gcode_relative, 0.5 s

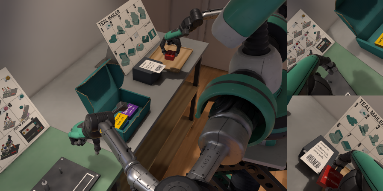R 467 -349 879, 0 -1 -100, 99 11 0, 39, tips 15 19 124, 24 73 125, 7 73 125, -10 42 56, -22 41 52. L 475 315 885, -1 -1 -100, -97 26 0, 56, tips 15 -12 125, 23 -83 125, 6 -82 125, -9 -40 65, -22 -39 59. Base. Camera 12 793 1635, 36 -68 -64, -89 -46 -1

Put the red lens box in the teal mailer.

T1 G91 G1 X-4.0 Y110.3 Z8.1 A0.3 B-0.2 C-3.3 S24.7
T1 M100 (ring) -0.9 0.7 -0.5
